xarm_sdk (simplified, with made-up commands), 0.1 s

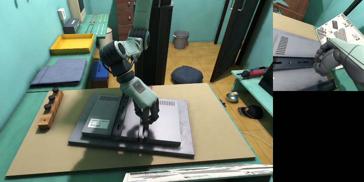R 670 76 105, 0 0 -100, 45 89 0, 23, tips 20 35 149, 30 77 150, 8 77 149, -14 48 80. Base. Camera 1128 142 595, -76 -16 -62, -20 98 -1
arm.set_servo_cartesian([669.7, 75.8, 104.8, 179.9, 0.3, 153.0])
arm.set_gripper_position(168)
arm.move_thumb(19.7, 35.0, 148.9)
arm.move_index(30.5, 77.0, 149.9)
arm.move_middle(8.1, 76.7, 149.3)
arm.move_ring(-13.6, 48.3, 79.6)
base.move(0.0, 0.0, 0.0)

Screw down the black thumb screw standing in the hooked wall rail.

arm.set_servo_cartesian([668.2, 75.7, 104.7, 179.9, -0.2, 151.5])
arm.set_gripper_position(7)
arm.move_thumb(21.7, 54.0, 142.9)
arm.move_index(29.5, 69.0, 146.9)
arm.move_middle(8.1, 69.7, 146.3)
arm.move_ring(-13.6, 48.3, 75.6)
base.move(0.1, 0.0, 0.0)
